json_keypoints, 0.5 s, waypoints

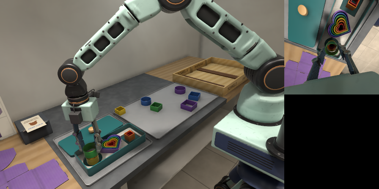R 420 427 80, -1 -1 -100, -78 -62 1, 51. Base. Camera -110 632 535, 67 -60 -44, -68 -73 -6
{"arm": {"points": [420.6, 427.7, 200.1, 447.6, 448.8, 79.8, 392.4, 404.7, 80.4]}, "base": [0.0, 0.0, 0.000]}

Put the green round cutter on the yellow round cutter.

{"arm": {"points": [420.4, 426.9, 174.3, 443.6, 445.0, 54.0, 396.0, 406.9, 54.5]}}
